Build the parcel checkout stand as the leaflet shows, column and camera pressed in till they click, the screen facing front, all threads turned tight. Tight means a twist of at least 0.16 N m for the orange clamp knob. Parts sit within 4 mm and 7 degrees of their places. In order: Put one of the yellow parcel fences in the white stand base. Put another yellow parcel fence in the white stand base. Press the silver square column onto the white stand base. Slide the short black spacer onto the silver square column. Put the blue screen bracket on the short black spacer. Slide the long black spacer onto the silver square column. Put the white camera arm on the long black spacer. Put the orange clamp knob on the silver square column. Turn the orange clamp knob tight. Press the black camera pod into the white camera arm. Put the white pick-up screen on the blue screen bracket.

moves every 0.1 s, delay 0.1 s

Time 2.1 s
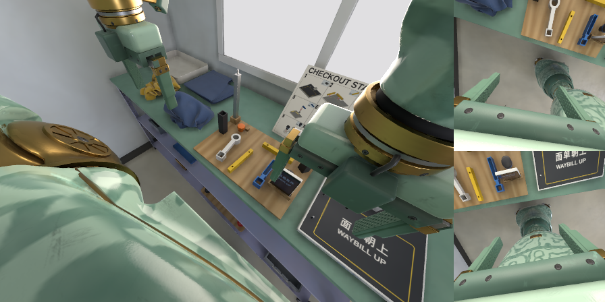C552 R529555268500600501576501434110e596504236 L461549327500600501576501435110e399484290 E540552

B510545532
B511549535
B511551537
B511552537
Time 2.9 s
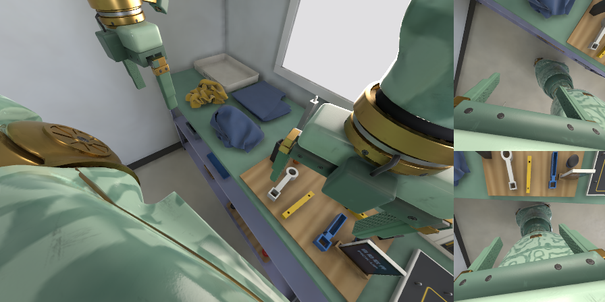C552 R530555268500600500575500434110e597504233 L461550327500600500576500435110e401484289 E540552

B503515510
hold
hold
hold
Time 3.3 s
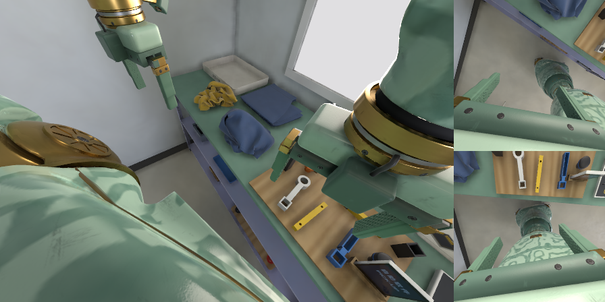C552 R530555268500600500575500434110e596504237 L461549327500600501576500435110e399484290 E540552

hold
hold
hold
hold
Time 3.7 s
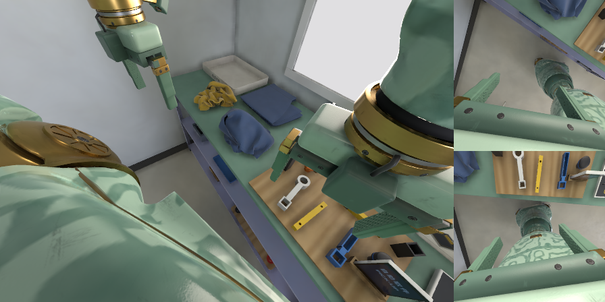C552 R530555268500600500575500434110e596504237 L461549327500600501576500435110e399484290 E540552

E494500
E475500
E446500
E414500
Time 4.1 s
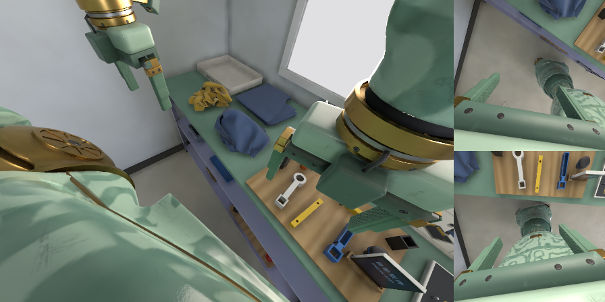C552 R527555269500600500579500439110e595504242 L455549325500600501579500439110e395484284 E537552

E385500
E364500
E354500
E355500
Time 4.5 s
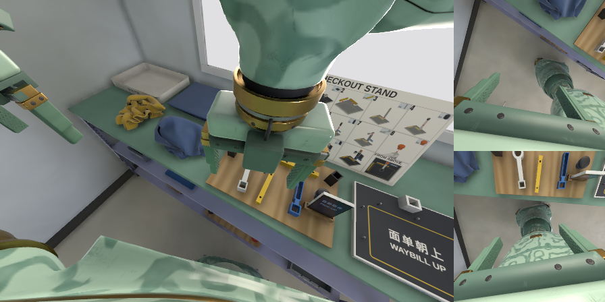C552 R505555279500600500599500485110e577504288 L415549292500600501599500485110e383484227 E508552

E368500
E391500
E422500
hold
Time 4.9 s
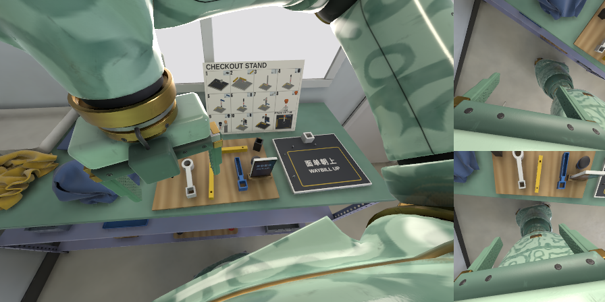C552 R479555275500600500592500540110e535504321 L395549238499600500592500540110e402484166 E476552

hold
hold
hold
hold
hold
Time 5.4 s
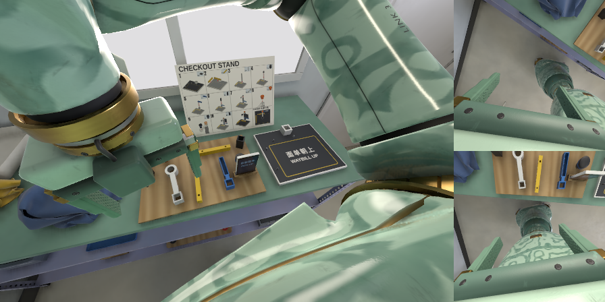C552 R474555272500600500587500549110e525504324 L395549227499600500587500550110e410484156 E470552

hold
R502503506500504500497
R503507513500509500492
R503512519500514500500
R503517523500517500495
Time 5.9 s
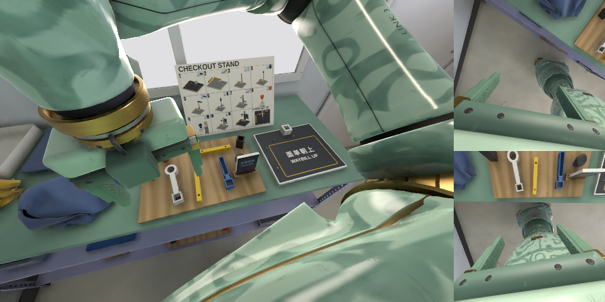C552 R475558276500600500591500541102e527505326 L395549227499600500587500550110e410484156 E470552

R503519524500517500500
R502519525501518500495
R503519525501518500500
R503518525500518500495
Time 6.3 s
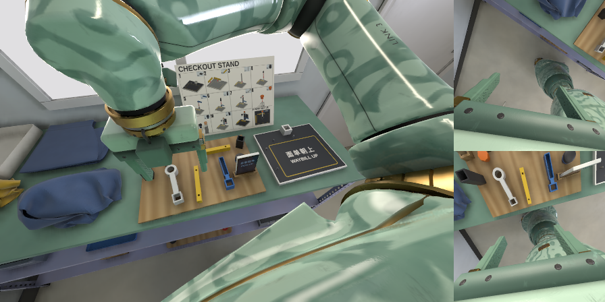C552 R476566287500600500599500514092e534511330 L395549227499600500587500550110e410484156 E470552

R503518525500518500500
R502519525501517500495
R503519524501517500500
R503518524500518501494
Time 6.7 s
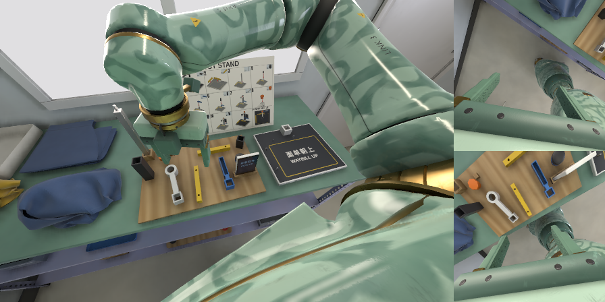C552 R477575298500600500599500487082e540517333 L395549227499600500587500550110e410484156 E470552

R503519525500518501500
R503519525501518500495
R503519524501518500500
R502518524500517500495
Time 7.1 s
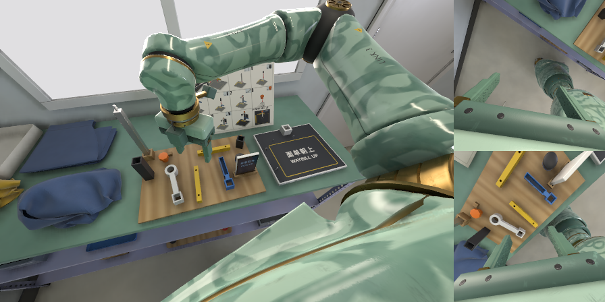C552 R478583310499600500591501459071e546524335 L395549227499600500587500550110e410484156 E470552

R502518525500517500500
R503519525501518500495
R503519524501518500500
R503519524500518500495
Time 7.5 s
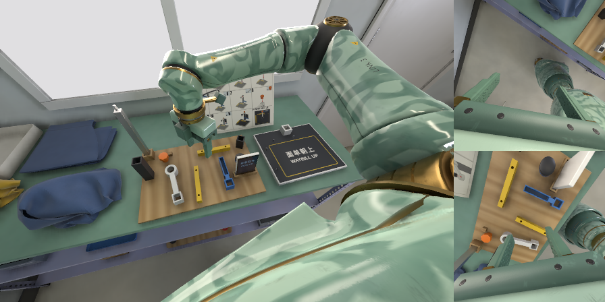C552 R479592321500600500577500436061e550529337 L395549227499600500587500550110e410484156 E470552

R503518525500517500500
R503518525501517500495
R502519524501518500500
R502519524501518501495
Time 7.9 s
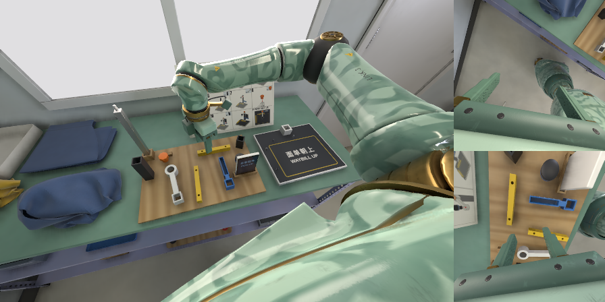C552 R480600332500600500556500417051e552535337 L395549227499600500587500550110e410484156 E470552

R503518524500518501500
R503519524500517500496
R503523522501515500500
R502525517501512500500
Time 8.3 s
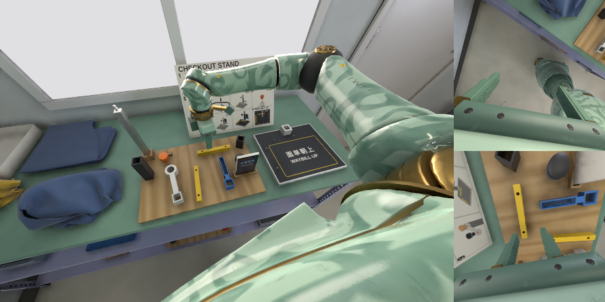C552 R481609343499600499532500405042e553541337 L395549227499600500587500550110e410484156 E470552

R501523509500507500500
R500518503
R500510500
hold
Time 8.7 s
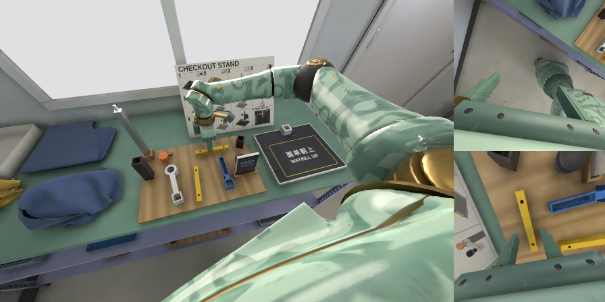C552 R481618346499600499523499403042e552547337 L395549227499600500587500550110e410484156 E470552

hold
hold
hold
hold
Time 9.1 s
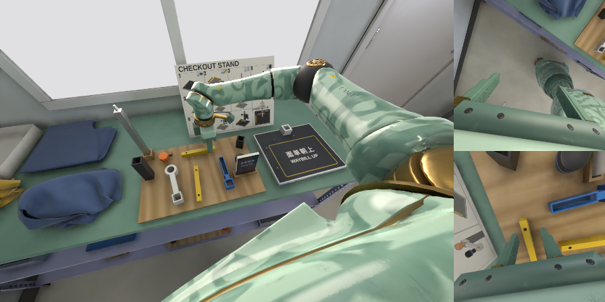C552 R481619346499600500524500403042e552547336 L395549227499600500587500550110e410484156 E470552

hold
hold
hold
R494498499
R486497498
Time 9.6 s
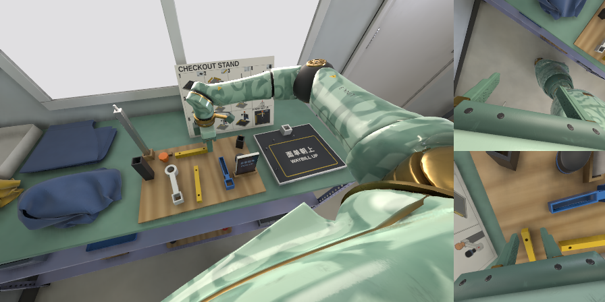C552 R481619346499600500524500403042e552547336 L395549227499600500587500550110e410484156 E470552

R475497496
R466498495
R463499495501501500500
R465500495
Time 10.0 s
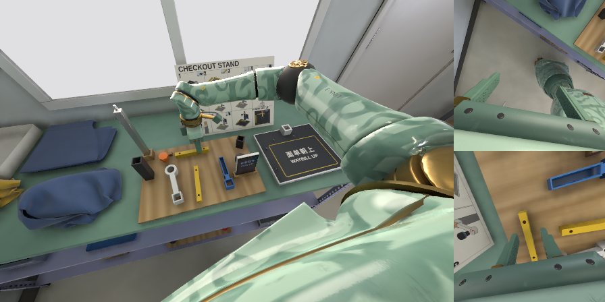C552 R469618345499600499523499403042e542548336 L395549227499600500587500550110e410484156 E470552

R474501496
R484502497500500501500
R493501499
R498500499
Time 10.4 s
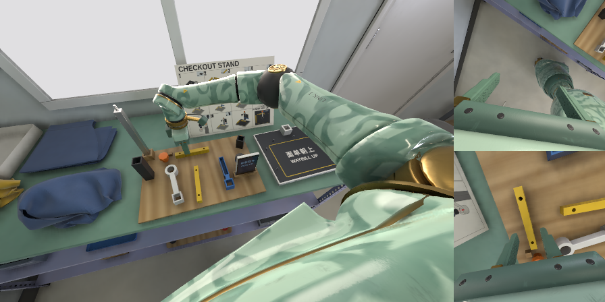C552 R459619343499600499523500403042e530549333 L395549227499600500587500550110e410484156 E470552

hold
hold
R500505501
R500511501
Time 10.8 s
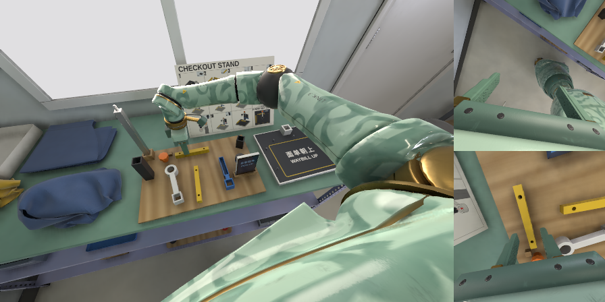C552 R458619343499600500523500403042e530549333 L395549227499600500587500550110e410484156 E470552

R500515500
R500517500
R500516500
R500512500
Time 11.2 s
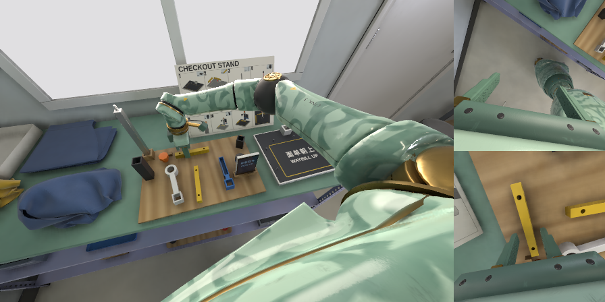C552 R458626344499600499523500403042e529553332 L395549227499600500587500550110e410484156 E470552

R500506499
R500502499
hold
R500500500500500500460
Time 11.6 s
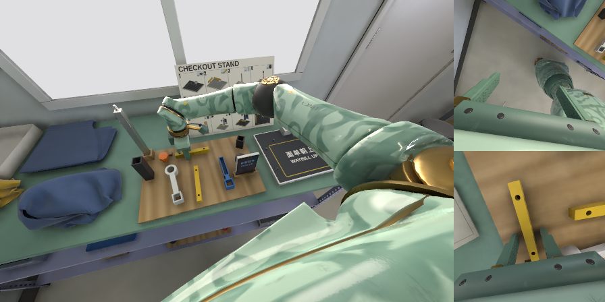C552 R458628344499600499523500403042e528555331 L395549227499600500587500550110e410484156 E470552

R500500500500500500460
R500500500500500500473
hold
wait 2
R501491500
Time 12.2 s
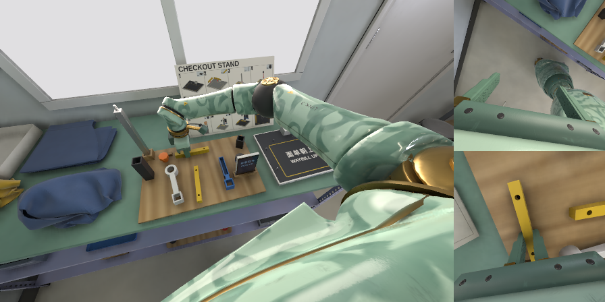C552 R458629344499600499523500403015e528555331 L395549227499600500587500550110e410484156 E470552

R501480500
R502469500e507486505
R505461500
R513458502
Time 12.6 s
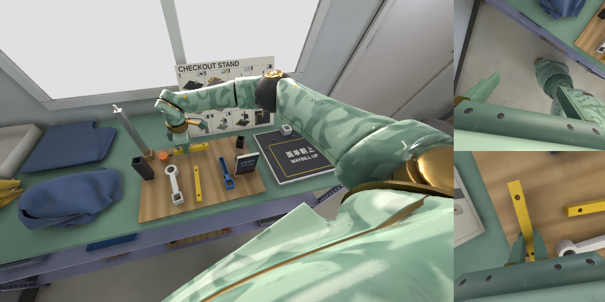C552 R458620344499600500523500403015e530551333 L395549227499600500587500550110e410484156 E470552

R522459503
R534469505
R544481508
R548493509
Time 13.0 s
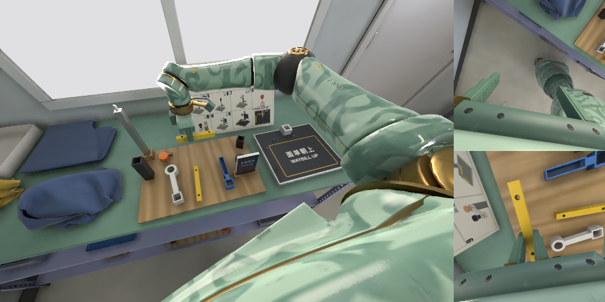C552 R468604345498600500523501403015e541541336 L395549227500600500587500550110e410484156 E470552

R549502509
R550506509
R550506509500499499500
R550507509
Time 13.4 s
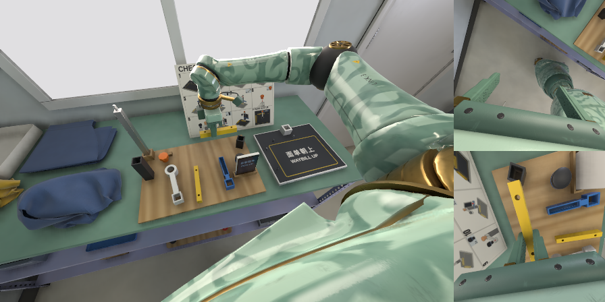C552 R489603349498600500523501403015e562539336 L395549227500600500587500550110e410484156 E470552

R550507509
R550507509
R550506509
R549506509
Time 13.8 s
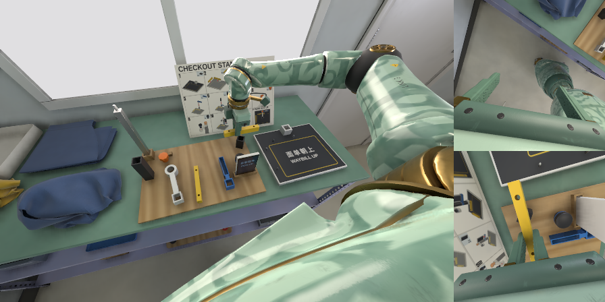C552 R511606353499600501524501403015e581539332 L395549227500600500587500550110e410484156 E470552

R549506509
R549506509
R549506508
R549506508
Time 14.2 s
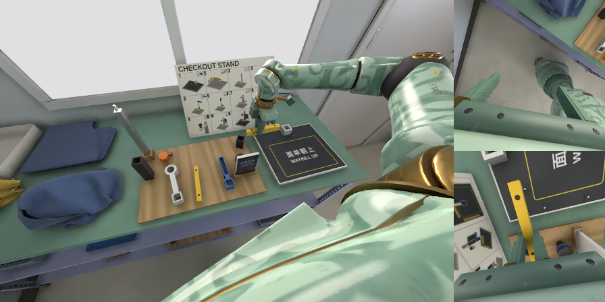C552 R533609358499600501524501403015e597540323 L395549227500600500587500550110e410484156 E470552

R547507509500499500500
R541511508
R533515506
R519517503
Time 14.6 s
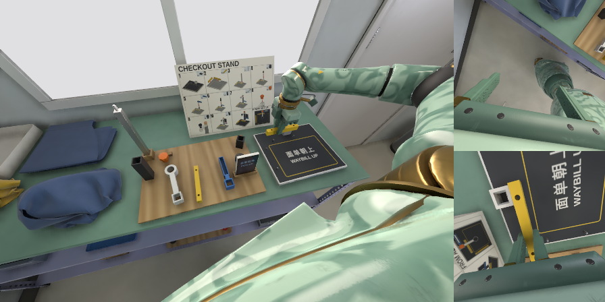C552 R554613361498600501525501403015e608540314 L395549227499600500587500550110e410484156 E470552

R506516501
R500509500
hold
hold
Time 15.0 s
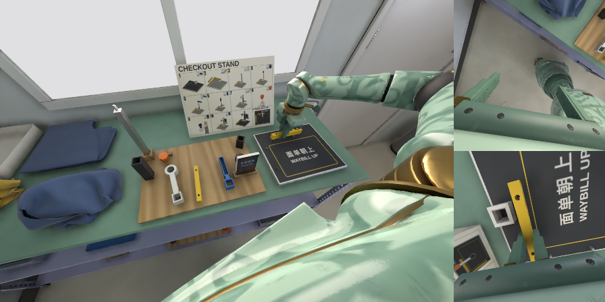C552 R559620362499600501525501403015e609542313 L395549227499600500587500550110e410484156 E470552

R499501499
R498503499
R499504500500500499500
R500505500
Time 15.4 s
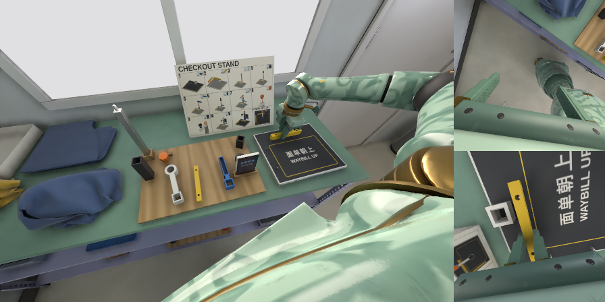C552 R558621362499600501525501403015e608542313 L395549227499600500587500550110e410484156 E470552

R500507500
R500509500
R500509499
R500508499
